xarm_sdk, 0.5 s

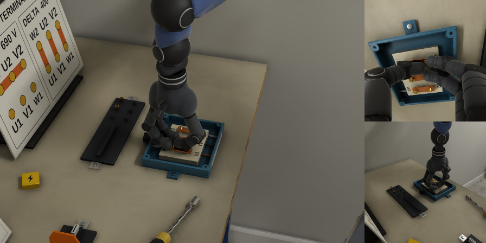R 672 -149 831, 0 -5 -100, 98 21 -1, 0, tips 0 -11 159, 15 10 161, -15 7 158. Base. Camera -25 680 1718, 50 -62 -60, -77 -64 2
arm.set_servo_cartesian([671.6, -148.6, 831.1, -179.2, 2.9, 102.1])
arm.set_gripper_position(0)
arm.move_thumb(0.0, -11.3, 159.2)
arm.move_index(15.2, 10.2, 160.7)
arm.move_middle(-15.2, 7.0, 158.4)
base.move(0.0, 0.0, 0.0)

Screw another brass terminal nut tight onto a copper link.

arm.set_servo_cartesian([673.2, -147.0, 834.0, -179.7, 2.8, 120.8])
arm.set_gripper_position(42)
arm.move_thumb(0.0, -16.5, 159.0)
arm.move_index(15.2, 15.7, 160.4)
arm.move_middle(-15.2, 12.2, 158.4)
base.move(-0.1, 0.2, 0.0)
